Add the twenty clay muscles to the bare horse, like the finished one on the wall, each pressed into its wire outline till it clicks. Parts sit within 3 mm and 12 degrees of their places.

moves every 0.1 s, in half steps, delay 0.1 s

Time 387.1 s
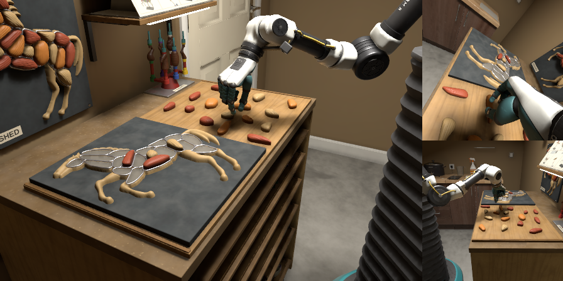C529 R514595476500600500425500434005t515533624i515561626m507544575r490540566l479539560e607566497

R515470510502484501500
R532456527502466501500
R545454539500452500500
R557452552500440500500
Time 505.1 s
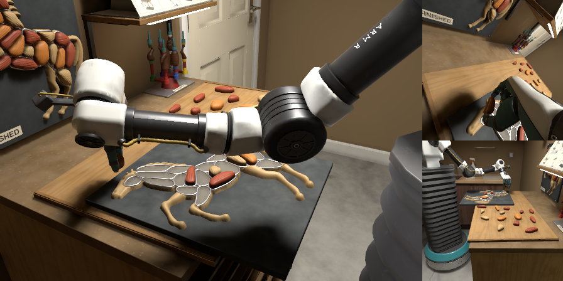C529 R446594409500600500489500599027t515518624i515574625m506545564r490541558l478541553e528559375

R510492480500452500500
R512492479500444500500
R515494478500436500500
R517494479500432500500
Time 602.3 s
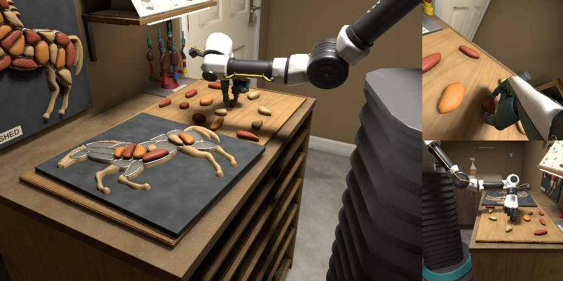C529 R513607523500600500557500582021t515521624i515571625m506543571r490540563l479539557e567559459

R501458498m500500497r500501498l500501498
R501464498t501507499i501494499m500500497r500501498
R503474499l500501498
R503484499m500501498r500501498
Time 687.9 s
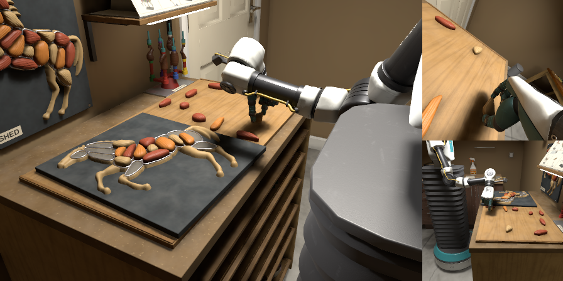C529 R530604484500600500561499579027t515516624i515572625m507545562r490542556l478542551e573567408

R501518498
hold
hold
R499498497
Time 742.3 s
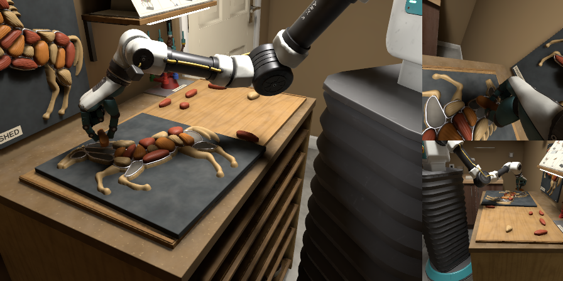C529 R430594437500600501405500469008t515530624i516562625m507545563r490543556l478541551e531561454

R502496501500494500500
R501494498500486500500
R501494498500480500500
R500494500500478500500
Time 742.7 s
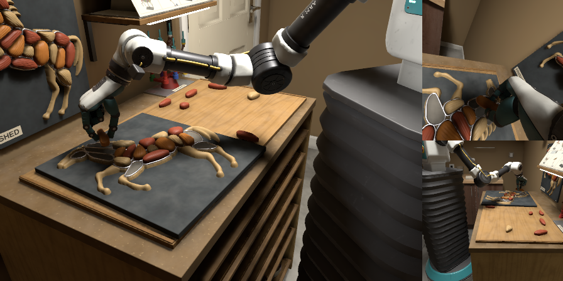C529 R430594438500600500407500464008t515530624i516562625m507545563r490543556l478541551e531560455

R500496500498478499500
R499496502497476501500
R499496502499476502500
R499494502499474502500
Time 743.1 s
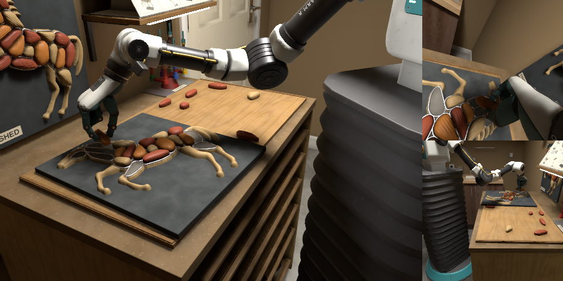C529 R430594438500600500413500450008t515530624i516562625m507545563r490543556l478541551e529558457

R500494500500472500500
R499496502500472500500
R498496499500470500500
R499496502500470500500
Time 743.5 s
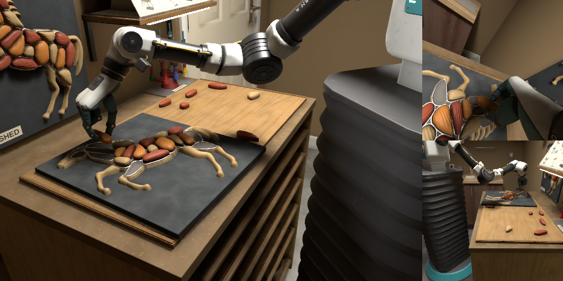C529 R429594439500600500423500436008t515530624i516562625m507545563r490543556l478541551e526555459

R499496502500468500500
R499498502500468500500
R497498501500468500500
R499498502500466500500
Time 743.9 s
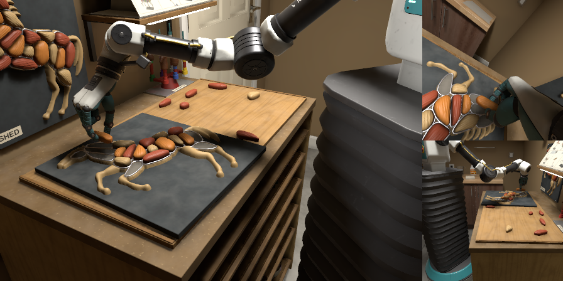C529 R429594439500600500439500421008t515530624i516562625m507545563r490543556l478541551e521552458

R499500502502466501500
R499500502502466501500
R500500500500470500500
R500500500500472500500
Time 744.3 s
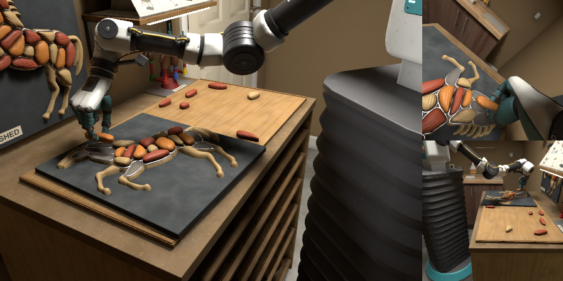C529 R428595440500600500457500409008t515530624i516562625m507545563r490543556l478541551e515547455

R502502501500480500500
R502502501500486500500
R502502501
R503502499
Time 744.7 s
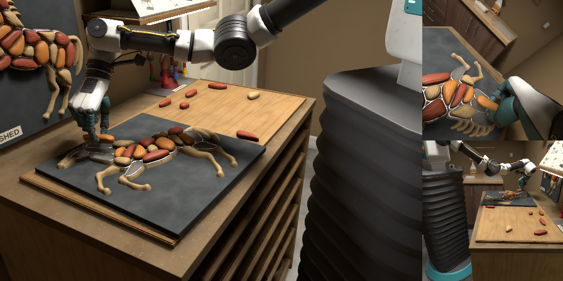C529 R427596440500600500469500405008t515530624i516562625m507545563r490543556l478541551e510544452

hold
hold
hold
R504506500502502501500
R504516500
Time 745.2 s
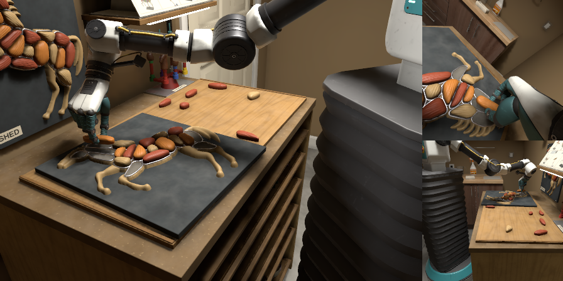C529 R427597440500600500470500405008t515530624i516562625m507545563r490543556l478541551e510543451

R504524500
R503522499
R501516498
R503510499
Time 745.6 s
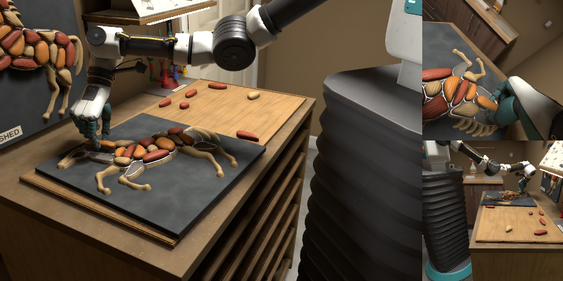C529 R427601440500600500469500405008t515530624i516562625m507545563r490543556l478541551e509543450

R503504499
Rt502510498
hold
R504496500500502500500
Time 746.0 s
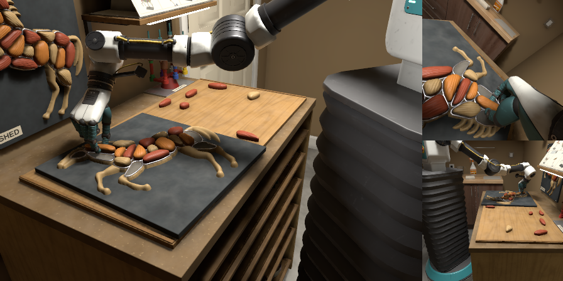C529 R427603440500600500469500405008t516531624i516562625m507545563r490543556l478541551e509543449

Rt501510497
hold
hold
Rt500505499i500495499
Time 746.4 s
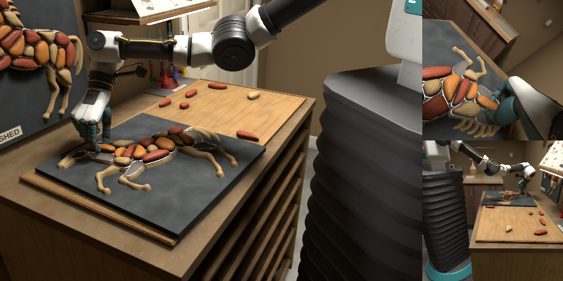C529 R427603440500600500468500405009t516530624i515563625m507545562r490543556l478541551e509543449

Rt500500501i500499500
Rt500498500i500502500
R503498499t500496500i500504500
hold
Rt500497500
Rt500498500i500501500m500499504r500499504l500499502
Rt500498500i500502500m500498507l501498505
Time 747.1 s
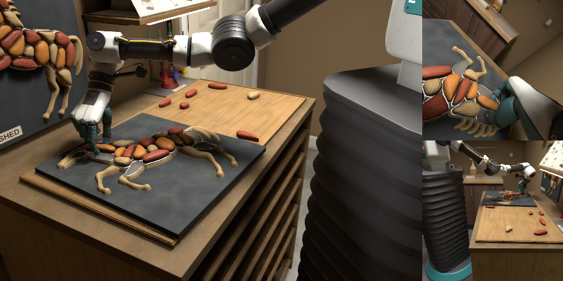C529 R427603440500600500468500405015t516527624i515567625m507545562r490543556l478541551e509543449

R505488498m500498507r500498507l500499504
R504476500m499500506r500500504
R503468499t500499500m499500502r500501503l500500502
R503468499m500500502r500500502
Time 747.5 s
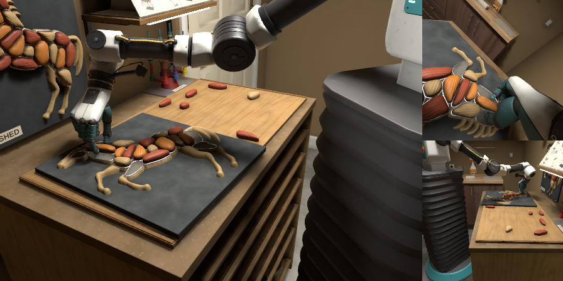C529 R427602440500600500468500405016t515525624i515569625m507543570r490541562l478540556e510544450

R503478497m500500502l501500502
Rl501500502
R503494497m500500502r500499501
hold
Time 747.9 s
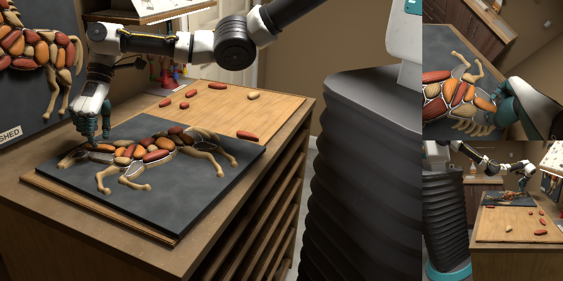C529 R427598440500600500468500405017t515525624i515569625m506543573r490541564l478540558e510544451

Rr500499501l500499501
R506494500r500500501
R515494506504500500500
R525492512511500498500
R532492517515500495500
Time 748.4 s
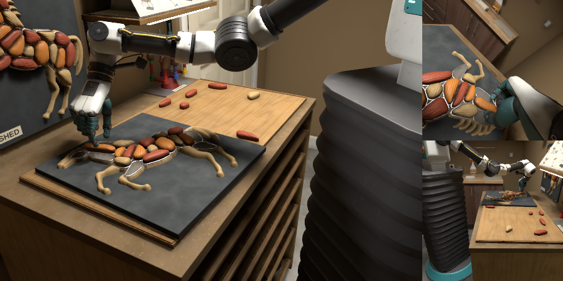C529 R428598441500600502468502405017t515525624i515569625m506543574r490540566l478539559e511544452

R532492517515500495500
R522500511
R514508503505500498500
R504522500
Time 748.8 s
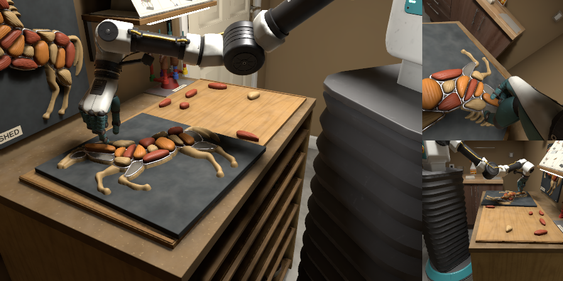C529 R433598444503600509468510406017t515525624i515569625m506543574r490540566l478539560e515548455

R503528499
R495506502
R484486509i499504501
R467486513i499505502
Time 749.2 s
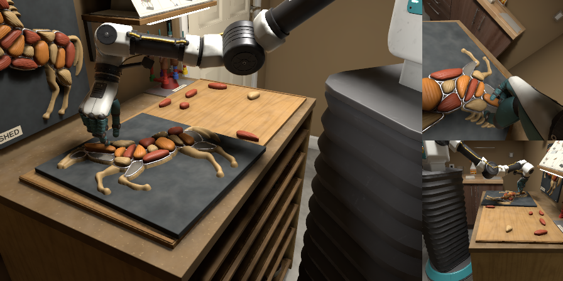C529 R433599444503600509468510406015t515525624i516566624m506543574r490540566l478539560e514547453

R453490512i499504501
R457502507i499500500
R473516503
R496526500
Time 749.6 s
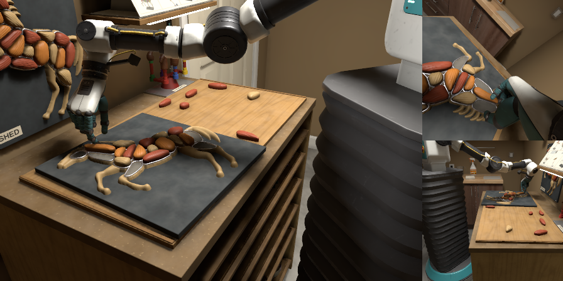C529 R424598446504599509468510406016t515524624i515568625m506543574r490540566l478539560e505538447

R513510499
R523492500i499506501
R529486498i500506501
R528490494i500504501
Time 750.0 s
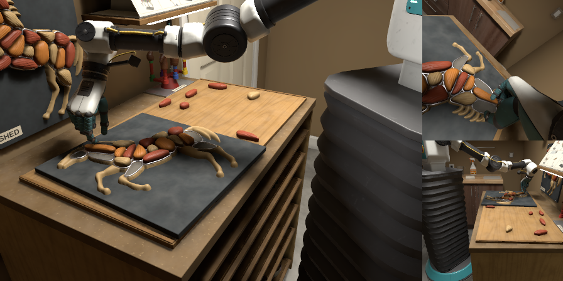C529 R425599446503599510468510406017t515524624i515569625m506543574r490540566l478539560e504538447

R524506492i500500501
R517526494i500499500
R510532497i500498500
hold
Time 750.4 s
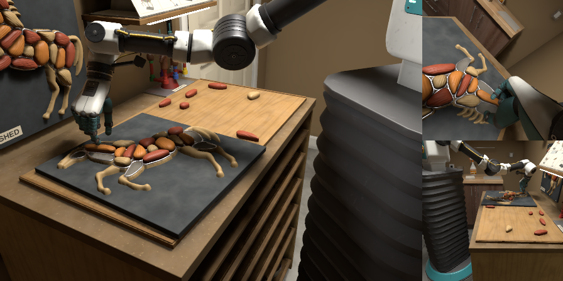C529 R428599445502600509468509406016t515524624i515569625m506543574r490540566l478539560e509543450

hold
hold
R511520504i501504501
R511506504
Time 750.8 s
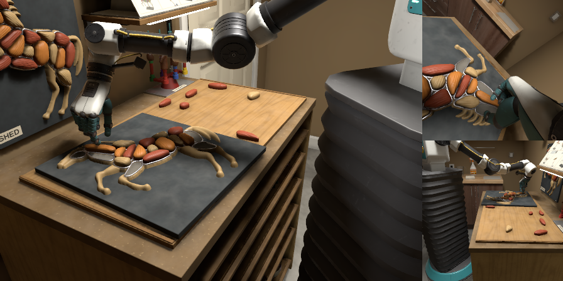C529 R428599444501600508468508406016t515524624i515567624m506543574r490540566l478539560e509542450

R511494504i501504502
R511486500i501503502
R507484492500500500500
R503484482492502503500i500499500
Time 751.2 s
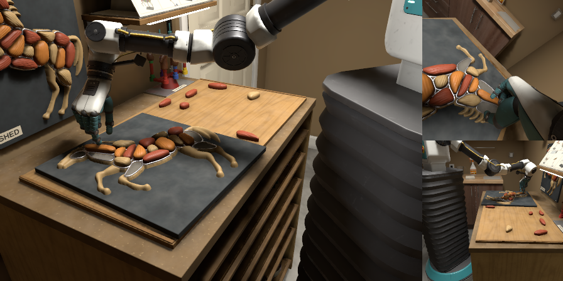C529 R428598445503599509468510406018t515524624i516572626m506543574r490540566l478539560e510543451

R501492475487504506500i499498499
R499500474485504505500i499498499
R501512481
R500522489495502502500
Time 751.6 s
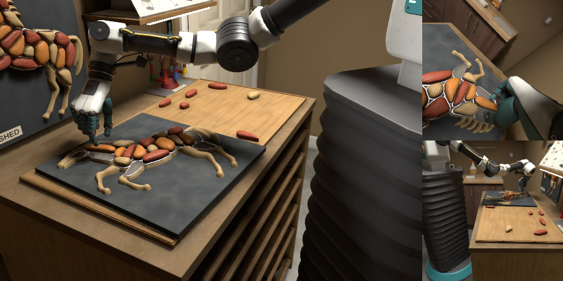C529 R428598441501600502466502406017t515524624i515570626m506543574r490540566l478539560e511545452

R502524494
R503520497
R503510497
hold
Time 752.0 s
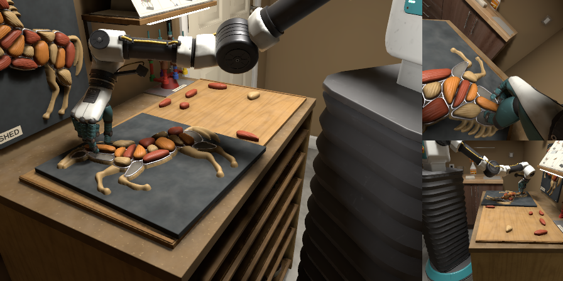C529 R428602440500600500465500406017t515524624i515570626m506543574r490540566l478539560e511545451

hold
hold
Rt500504500i500494500
hold
Ri500494500
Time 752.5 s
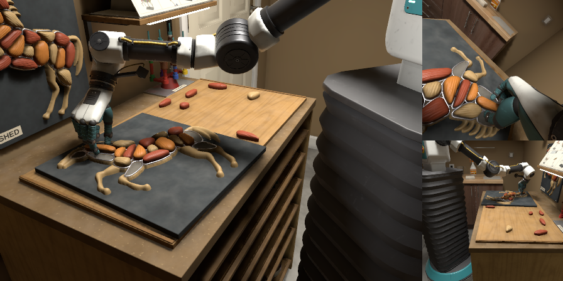C529 R428603440500600501465500406014t515526624i515567626m506543574r490540566l478539560e511545450

Rt499503500i500495500
Rt499503500
Rt500503500i500499499
Rt501501500i501495499
Rt501505499i502491498m500500499r500500499l501501499
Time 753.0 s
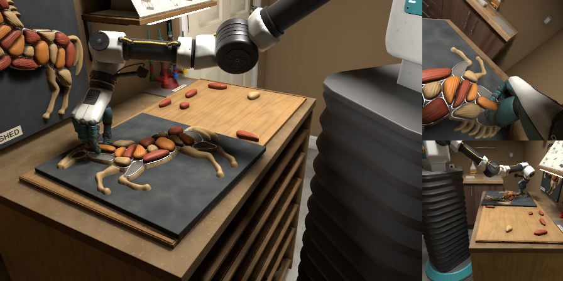C529 R428603440500600501465501406009t515529624i515564626m506543574r490540566l478539560e511545450

Rt501509497i502487496m500500497r500500497l501501497
Rt501510497i502486496
Rm500500497r500500497l501500497
R504492500t501510497i502488496m500500497r500500497
R504488500m500500497l500500498
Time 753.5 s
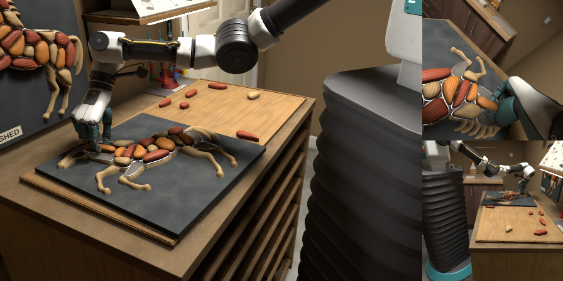C529 R428603440500600500465500406008t515530624i516562626m507543571r490540563l479540556e511545450

R504482500m500500497r500500497l500500498
R503474499
R504458500m500500497r500501497l500501498
R504452500t500500501i500495499m500500497
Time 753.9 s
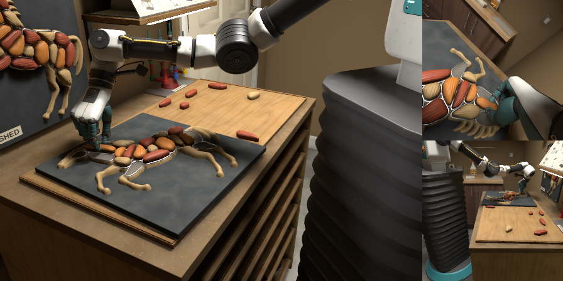C529 R428601440500600500465500406001t515535622i516558625m507543567r490540560l479540554e512545451

R503464499t499498501m500501498r500501499l500501499
Rt500500501i499500500r500501500
Rt500496502i499508502m500500507r500499506l500499505
R503496497m500499507
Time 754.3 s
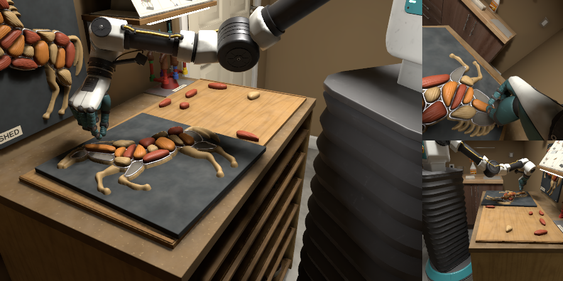C529 R428595440500600501465501406000t515537623i517553623m507544565r490541558l478541552e512545453

hold
Rm499500502r500500502
Rm499500502r500500502l501500502
R504494500500502500500t499491500i499509500m500500502r500500502
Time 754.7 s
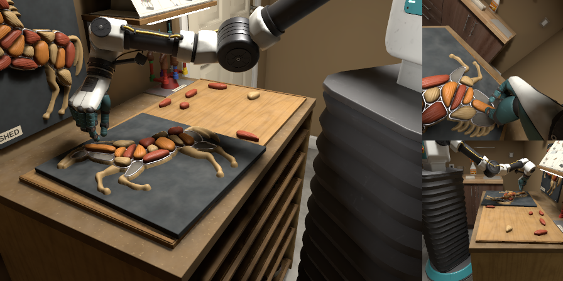C529 R428595440500600501465501406004t515532625i516561625m506543572r490540564l478540558e512545453

R506492502500508500500t499479500i499521500m500500502
R507488505500516500500t500469500i499531500
R511490511500526500500t500473500i500527500
R514490514499536502500
